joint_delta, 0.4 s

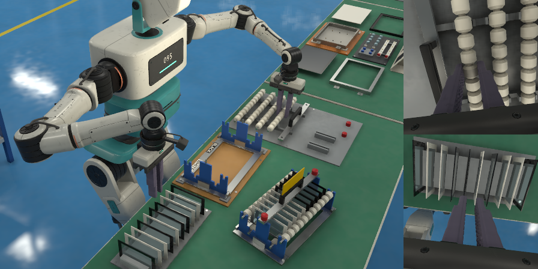R joints 92 82 -79 125 -82 100 -136, 340 -355 174, 0 0 -100, 0 -100 0, 15. L joints 75 73 -85 100 84 -81 -63, 430 415 35, 0 0 -100, -100 0 0, 23. Torso joints 350. Base. Camera 937 -1163 1116, -39 70 -60, 86 51 3

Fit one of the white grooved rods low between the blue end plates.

R499501499500499498499500 L602499527542552382539477 T501 B500500500
